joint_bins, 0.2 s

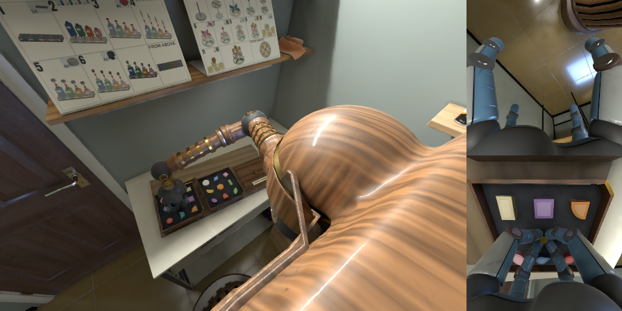R joints 46 74 -113 110 66 -75 -46, 576 -163 43, 0 0 -100, -43 90 0, 13, tips 0 -17 178, 16 0 179, 0 15 179, -17 0 178. L joints 24 76 91 140 -80 -100 -73, 89 614 264, 0 0 -100, 0 -100 0, 195, tips 0 110 179, 110 0 179, 0 -110 179, -110 0 179. Torso joints 461. Base. Head -47 47. Camera 90 -57 856, 46 -50 -73, -73 -68 0

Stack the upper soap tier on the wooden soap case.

129 130 131 131 130 125 129 0 128 128 128 127 128 128 128 128 128 128 128 128 129 128 128 128 128 128 128 255 128 128 128 128 128 128 128 128 128 128 128 128 128 128 128 128 128 128
